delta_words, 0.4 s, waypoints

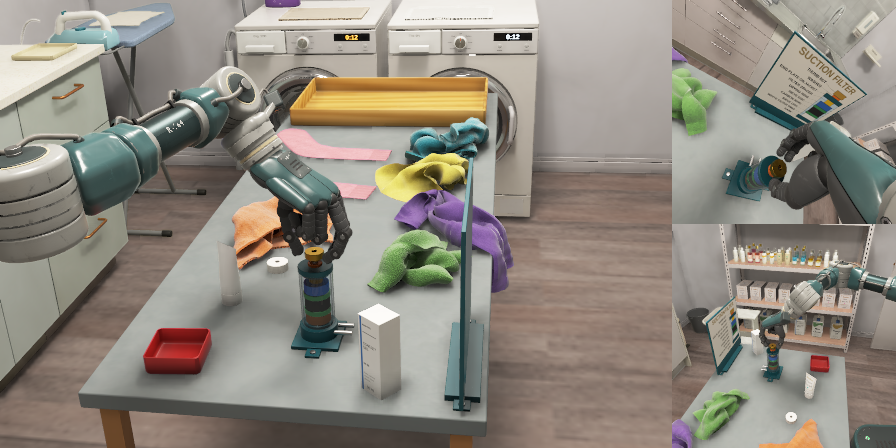R -53 493 1021, 0 100 0, 92 0 -38, 32, tips 15 24 124, 23 70 125, 6 70 125, -10 40 66, -21 40 59. Base. Camera 629, -2 41 91, 100 5 0

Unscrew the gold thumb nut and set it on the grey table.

R right 0 ccw 2 close 18t500511500i500490500m500489500r500500499l500499501 B500500500
